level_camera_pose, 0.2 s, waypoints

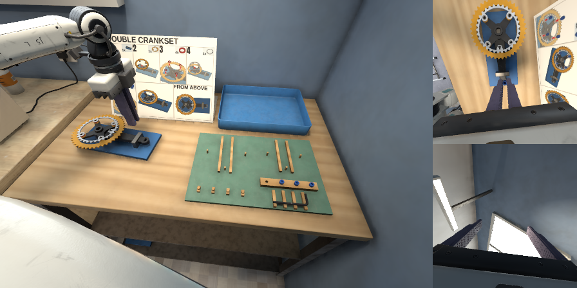R 134 -524 206, -41 -32 85, 15 90 41, 128. L -262 382 449, 1 100 0, 15 0 99, 12. Base. Head 22 48. Camera 1359, 0 74 67, 100 0 0
R533369302459468585515590541128 L434596362501600500515500599012 B500500500 E500500

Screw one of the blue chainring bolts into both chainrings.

R533369301459468586514590540128 L422596367500600500502500600007
